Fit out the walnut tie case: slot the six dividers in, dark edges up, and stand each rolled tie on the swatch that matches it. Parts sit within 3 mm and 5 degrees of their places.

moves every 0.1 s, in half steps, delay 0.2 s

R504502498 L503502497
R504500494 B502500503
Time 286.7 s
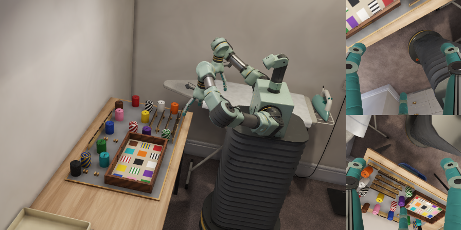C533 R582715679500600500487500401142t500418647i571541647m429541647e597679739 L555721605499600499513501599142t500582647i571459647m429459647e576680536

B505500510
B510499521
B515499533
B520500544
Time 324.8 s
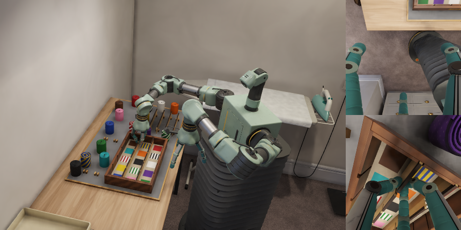C533 R480787618496600492599503483000t500490646i504505646m495504646e517725684 L535721514500600499467501594142t500582647i571459647m429459647e581680464

Rt500521487i476485480m524485480
R502498499500502500500t500508496i491494494m509494494
Rt500499500i501500500m499500500
R502496499t500498500i502501500m498501500
R502488499t500497500i502501500m498501500
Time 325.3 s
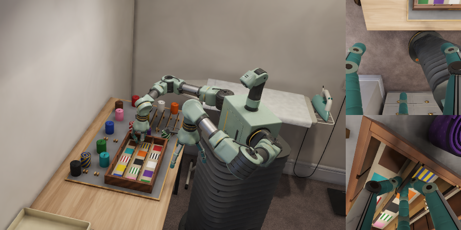C533 R480787618496600492598503483001t500489647i505505646m494505646e517725684 L535721514500600499467501594142t500582647i571459647m429459647e581680464

R503476501t500497499i503501499m497501499
R504456505500498500500t500488500i513506500m488506500
R506444513504498498500t500491500i515507500m486507500
R510440531t500494500i511505501m490505501
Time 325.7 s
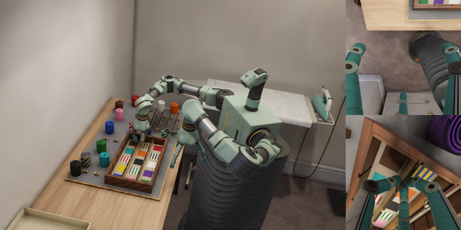C533 R480786618496600492598503482008t500485646i508507646m491507646e517724684 L535721514500600499467501594142t500582647i571459647m429459647e581680464

R514446551505500497500i504501501m496501501
R522460580505502497500
R527472602505502497500
R531484620505502497500
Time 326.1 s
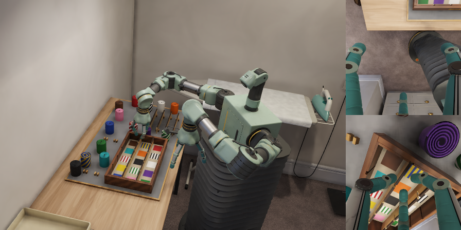C533 R482777623497600494599502483031t500477646i520512647m480512647e519719687 L535721514500600499467501594142t500582647i571459647m429459647e581680464

R533490628505500497500
R533492630507500497500
R533492630
R533492630505500497500
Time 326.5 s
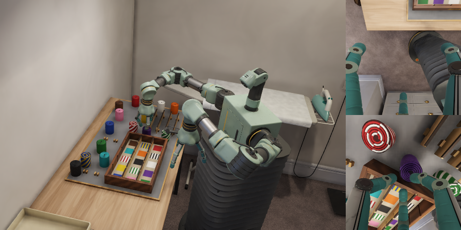C533 R487774644498600497598501482030t500477646i520511647m480511647e529717700 L535721514500600499467501594142t500582647i571459647m429459647e581680464

R534492632
R534492632
R534492632500502500500
R534492632
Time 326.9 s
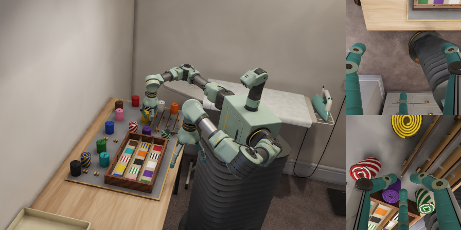C533 R492773666499600500598501482030t500477646i520511647m480511647e543716712 L535721514500600499467501594142t500582647i571459647m429459647e581680464

R535494629
R531496620
R530500607502500499500
R523506584
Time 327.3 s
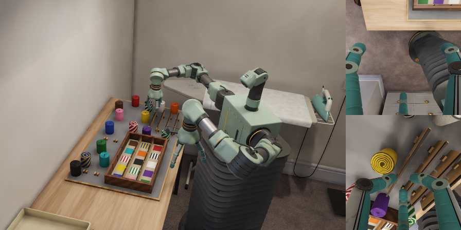C533 R498773688499600499598500482030t500477646i520511647m480511647e559716720 L535721514500600499467501594142t500582647i571459647m429459647e581680464

R517508561
R509508533
R505506515
hold
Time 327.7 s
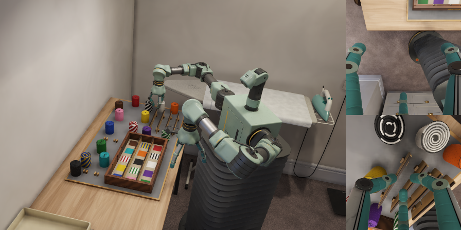C533 R501774702500600500598500482030t500477646i520511647m480511647e568716723 L535721514500600499467501594142t500582647i571459647m429459647e581680464

hold
R504498498
hold
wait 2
R502502499
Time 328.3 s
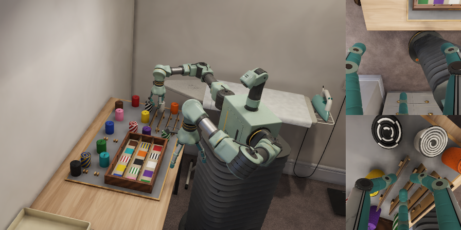C533 R501775703500600500598500482030t500477646i520511647m480511647e569716724 L535721514500600499467501594142t500582647i571459647m429459647e581680464

R502508499
R502520499
R501532497
R501542497
R501546497
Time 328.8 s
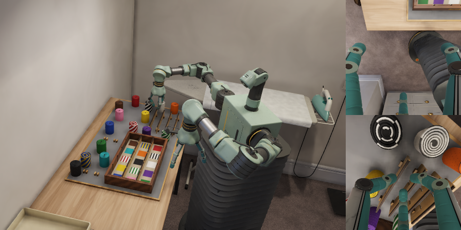C533 R501777703500600500598500482030t500477646i520511647m480511647e569716724 L535721514500600499467501594142t500582647i571459647m429459647e581680464

R502546499
R502542499
R502532499
R502522499
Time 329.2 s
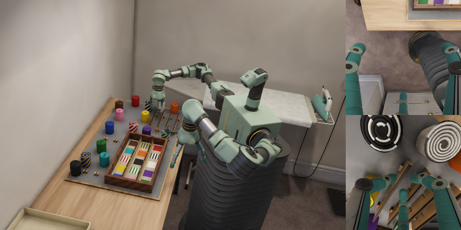C533 R501785703500600500598500482030t500477646i520511647m480511647e568716723 L535721514500600499467501594142t500582647i571459647m429459647e581680464

hold
hold
hold
hold
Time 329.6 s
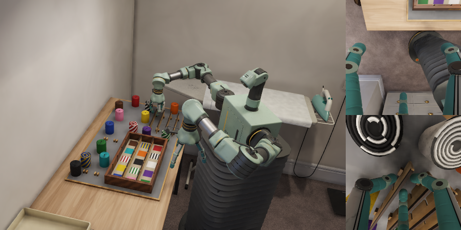C533 R501790703500600500598500482030t500477646i520511647m480511647e568717723 L535721514500600499467501594142t500582647i571459647m429459647e581680464

R502496499500502500500t500505500i495497500m505497500
hold
Ri495497500m505497500
Rt500505500i495497499m505497499
Ri495497499m505497499
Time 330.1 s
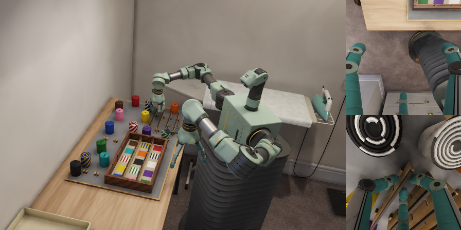C533 R501790703500600500598500481021t500481646i516509647m484509647e567717723 L535721514500600499467501594142t500582647i571459647m429459647e581680464

Rt500505500i495497500m505497500
Rt500505500i496498500m504498500
Rt500505500i496498500m504498500
Rt500499500i498499500m505497500
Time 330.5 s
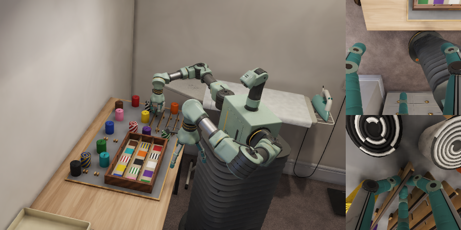C533 R501790703500600500598500481010t500486647i511506647m489506647e567717723 L535721514500600499467501594142t500582647i571459647m429459647e581680464

Ri500499500
Rt500499499m505496499
Rt500508497i493495496m507495495
R504494498498500501500t500519491i480488486m519488485
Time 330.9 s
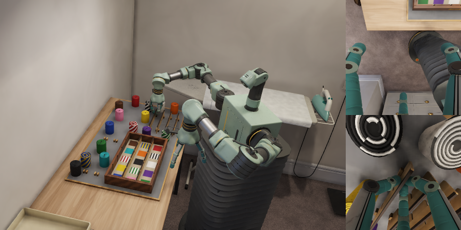C533 R501790703500600500598500481006t500486647i509506647m493505647e567717723 L535721514500600499467501594142t500582647i571459647m429459647e581680464

R504488498496500502500t500527483i470483474m528483473
R502478499494500501500t500528481i469482471m530481470
R502468499492498502500t500527482i470482472m529482471
R502454499
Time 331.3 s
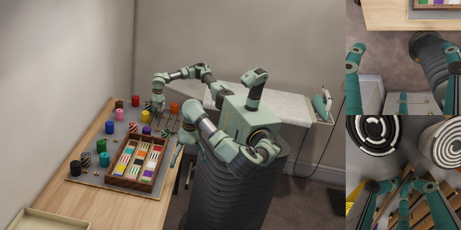C533 R501789703500600499598500481000t500489646i506504645m496504645e568717723 L535721514500600499467501594142t500582647i571459647m429459647e581680464

R504446500494500501500e507504501 Le496500502
R504442498
R504448498
R502462499500500500500
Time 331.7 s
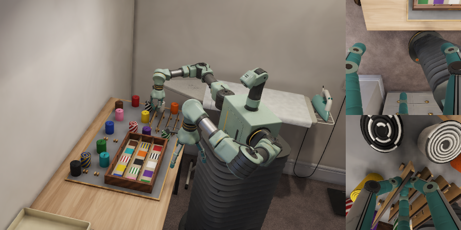C533 R501782703499600495598500481000t500489646i506504645m496504645e569716724 L535721514500600499467501594142t500582647i571459647m429459647e581680464

R502476499
R502486499
hold
hold
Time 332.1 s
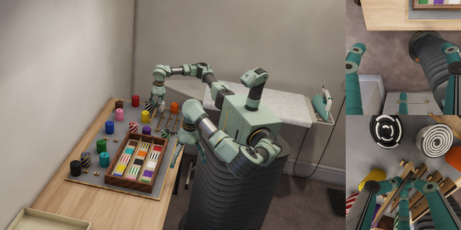C533 R501776703499600494598500481000t500489646i506504645m496504645e570716724 L535721514500600499467501594142t500582647i571459647m429459647e581680464

hold
R502494499
R502488499
R502474499
R503462497
R501448488500496500500
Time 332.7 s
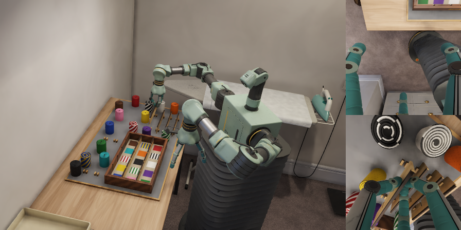C533 R501775703499600494598500481000t500489646i506504645m496504645e570716724 L535721514500600499467501594142t500582647i571459647m429459647e581680464

R498444477500494500500
R492448458500486500500
R484458437500480500500
R478472413503472501500
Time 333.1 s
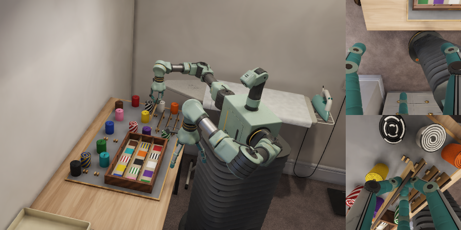C533 R500768701499600494599500483000t500489646i506504645m496504645e569716723 L535721514500600499467501594142t500582647i571459647m429459647e581680464

R474484395503468501500
R471492385503466501500
R470494382500464500500
R470494382500462500500
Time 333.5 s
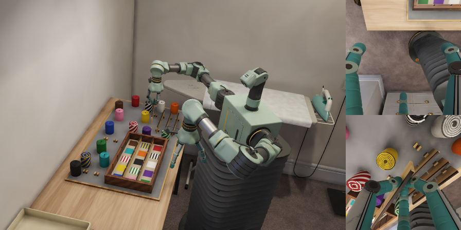C533 R496763687500600496600500499000t500489646i506504645m496504645e561715721 L535721514500600499467501594142t500582647i571459647m429459647e581680464

R470494382500462500500
R469496380503462501500e411492440
R469496380501464502500e410490434
R469494380501462502500
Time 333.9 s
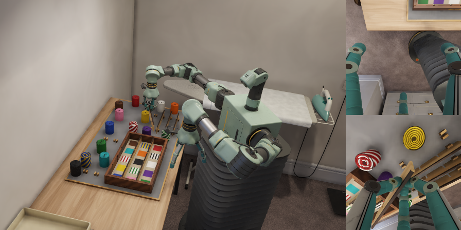C533 R491763668501600496598500521000t500489646i506504645m496504645e547715714 L535721514500600499467501594142t500582647i571459647m429459647e581680464

R471494379501462502500
R471494379501462502500
R471494379501464502500
R470496382501464502500
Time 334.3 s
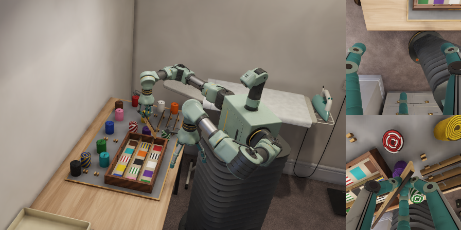C533 R485763647501600498591500542000t500489646i506504645m496504645e532713703 L535721514500600499467501594142t500582647i571459647m429459647e581680464

R470496382501462502500
R470496382501462502500
R469494380499462503500
R471494379499464503500
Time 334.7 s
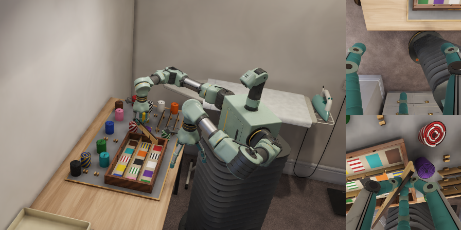C533 R479763627501600499580500560000t500489646i506504645m496504645e520712688 L535721514500600499467501594142t500582647i571459647m429459647e581680464

R472494381500464504500
R470496382502462504500
R470496382502462504500
R470496382501462502500
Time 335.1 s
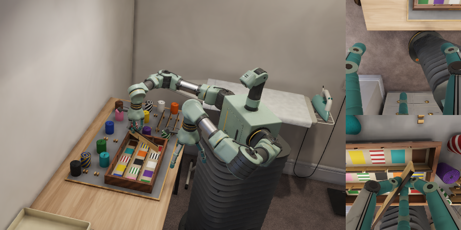C533 R474762607500600499565501576000t500489646i506504645m496504645e510710671 L535721514500600499467501594142t500582647i571459647m429459647e581680464

R470494382499464503500
R470494382499462503500
R471496384499464503500
R473500389499464503500
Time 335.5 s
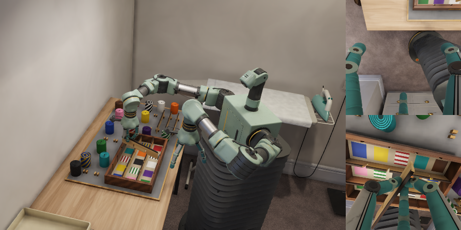C533 R468762587499600500547501588000t500489646i506504645m496504645e504708651 L535721514500600499467501594142t500582647i571459647m429459647e581680464

R475504397499468503500
R479512417499472503500
R484522437499480503500
R492530464499488503500
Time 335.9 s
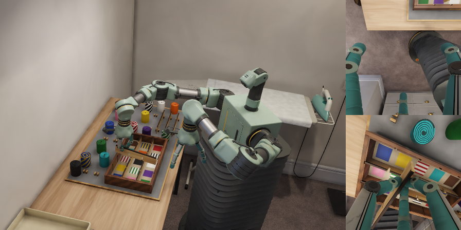C533 R462763568498600499528501596000t500489646i506504645m496504645e503707630 L535721514500600499467501594142t500582647i571459647m429459647e581680464

R496530482
R500524496
R500514500
hold
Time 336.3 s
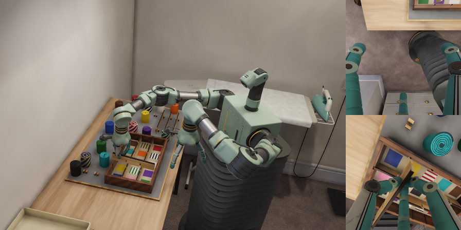C533 R461768562498600499520501598000t500489646i506504645m496504645e504709620 L535721514500600499467501594142t500582647i571459647m429459647e581680464

hold
R503498503500498500500
hold
hold
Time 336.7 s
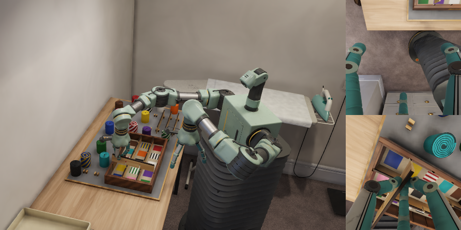C533 R460769561497600499520502598000t500489646i506504645m496504645e504711619 L535721514500600499467501594142t500582647i571459647m429459647e581680464

hold
hold
hold
R504496505
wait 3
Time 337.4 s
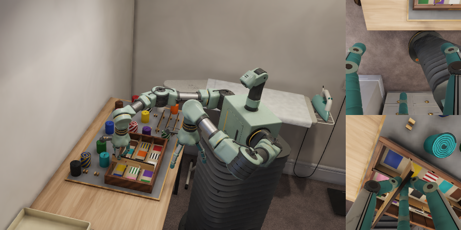C533 R460769562497600499520501598000t500489646i506504645m496504645e504711619 L535721514500600499467501594142t500582647i571459647m429459647e581680464

R503498503
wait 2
R503506503502502499500
R504514505
R504520505
R503520503
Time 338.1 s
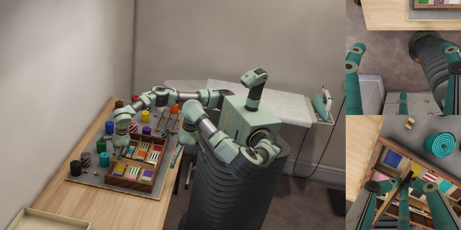C533 R461769562497600499520501598000t500489646i506504645m496504645e504711620 L535721514500600499467501594142t500582647i571459647m429459647e581680464

R503518503
R505514502
R507510501
R507506501499500498500
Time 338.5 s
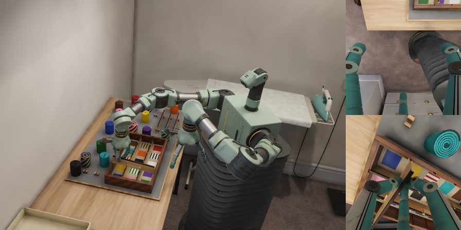C533 R461773562498600500521500598000t500489646i506504645m496504645e504713620 L535721514500600499467501594142t500582647i571459647m429459647e581680464

R505506502498500496500
R503510501498500492500
R503514501498500490500
R501514502498500490500
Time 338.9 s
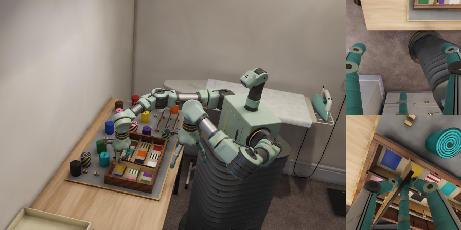C533 R461775562498600500521501598000t500489646i506504645m496504645e504714620 L535721514500600499467501594142t500582647i571459647m429459647e581680464

R501512502498500492500
R500510504m529482472
hold
R502502504
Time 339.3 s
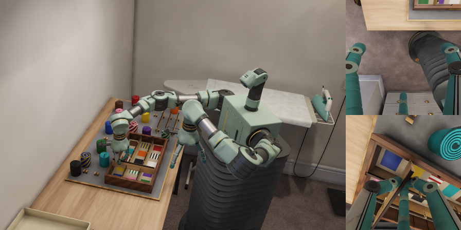C533 R461778562504600498521501598000t500489646i506504645m496504645e504716617 L535721514500600499467501594142t500582647i571459647m429459647e581680464

hold
hold
hold
hold
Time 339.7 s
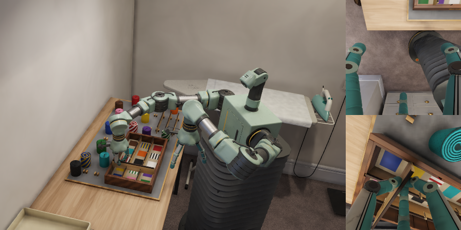C533 R460779562505600499521500598000t500489646i506504645m496504645e505716616 L535721514500600499467501594142t500582647i571459647m429459647e581680464

R503500503
R503504503
R503510503
R503510503
R503512503
R503510503
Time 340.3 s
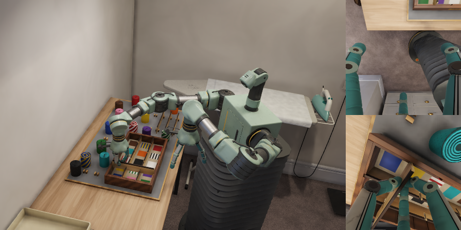C533 R460780562505600499521500598000t500489646i506504645m496504645e505717616 L535721514500600499467501594142t500582647i571459647m429459647e581680464

R503510503
R503510503
R503510503
R503512503
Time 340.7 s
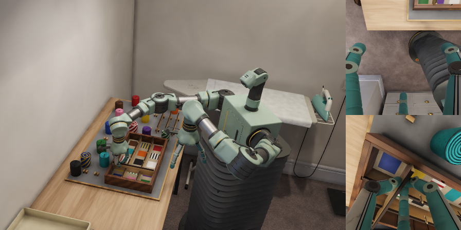C533 R460782562505600499521500598000t500489646i506504645m496504645e505718616 L535721514500600499467501594142t500582647i571459647m429459647e581680464

R503512503
R503512503
R503510503
R503510503
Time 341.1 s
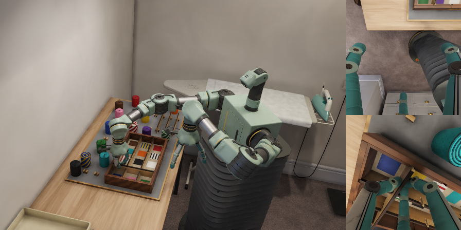C533 R460784562505600499521500598000t500489646i506504645m496504645e505720616 L535721514500600499467501594142t500582647i571459647m429459647e581680464

R503510503
R503510503
hold
hold
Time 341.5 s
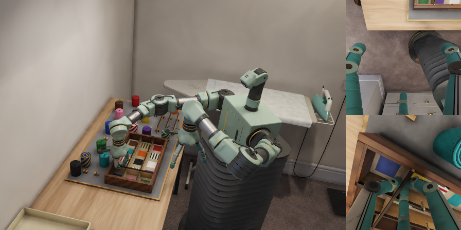C533 R460787562505600499521500598000t500489646i506504645m496504645e505721616 L535721514500600499467501594142t500582647i571459647m429459647e581680464

Rt500521488i477486481m523485480
Rt500507497i491495495m509495495
Rt500499500i501500500m499500500
R503498503t500498500i502501500m498501500
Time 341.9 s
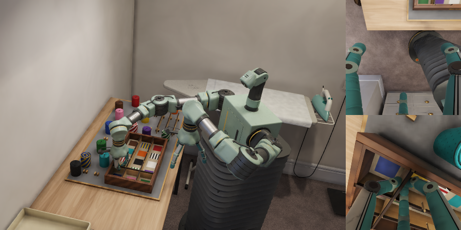C533 R460787562504600499521501598000t500489646i506504645m496504645e505722616 L535721514500600499467501594142t500582647i571459647m429459647e581680464

R503490503t500497499i503501499m498501499
R504476505t500497499i503501499m497501499
R508460512500504500500t500489500i510505501m488506501
R514448525501508502500m487506501
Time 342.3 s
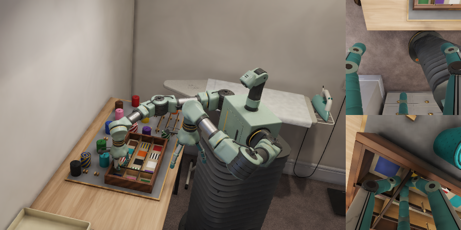C533 R460787562505600499521500598006t500486646i509506645m493506645e505722616 L535721514500600499467501594142t500582647i571459647m429459647e581680464

R522448547501516502500t500495501i508505502
R530454570502524504500
R541468598501534502500t500501500i503501500
R546480615501542502500m499500500
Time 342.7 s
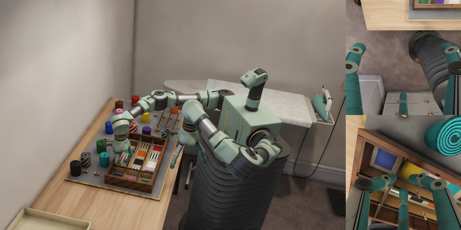C533 R462779567504600499526500597028t500477646i518511646m481511646e504717622 L535721514500600499467501594142t500582647i571459647m429459647e581680464

R552488628503546501500i501500500
R556492631503548501500
R558492632503548501500
R557492632501548502500
